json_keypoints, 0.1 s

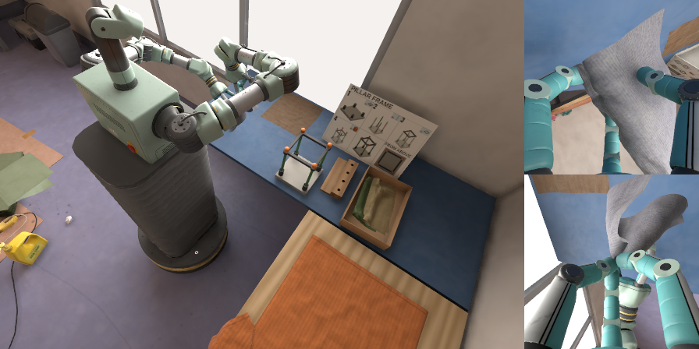R 499 -54 1041, 37 1 -93, -81 50 -32, 3, tips 0 -1 145, 12 8 144, -11 7 144. L 487 -5 870, -2 -81 -59, 100 0 -3, 60, tips 0 40 146, 33 -19 147, -32 -18 147. Base. Camera -272 -690 1875, 46 27 -85, 61 -79 7
{"right": {"points": [454.0, -55.3, 1152.0, 507.6, -59.3, 1044.1, 489.4, -48.1, 1037.0], "thumb": [0.0, -0.8, 144.8], "index": [12.1, 7.9, 144.4], "middle": [-10.7, 6.6, 144.0]}, "left": {"points": [489.3, 91.8, 941.0, 527.7, -4.9, 868.9, 447.2, -5.0, 871.2], "thumb": [0.0, 39.8, 146.3], "index": [33.0, -18.9, 146.8], "middle": [-32.1, -18.2, 146.6]}, "base": [0.0, 0.0, 0.000]}

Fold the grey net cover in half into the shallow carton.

{"right": {"points": [454.2, -55.1, 1152.1, 507.1, -58.6, 1043.9, 490.5, -48.4, 1037.5], "thumb": [0.0, 2.8, 142.8], "index": [8.4, 4.8, 142.4], "middle": [-8.2, 4.6, 142.7]}, "left": {"points": [489.3, 91.8, 941.0, 523.0, -4.9, 869.0, 451.9, -5.0, 871.0], "thumb": [0.0, 34.8, 146.3], "index": [28.0, -15.9, 146.8], "middle": [-27.1, -16.2, 146.7]}, "base": [0.0, 0.1, 0.000]}
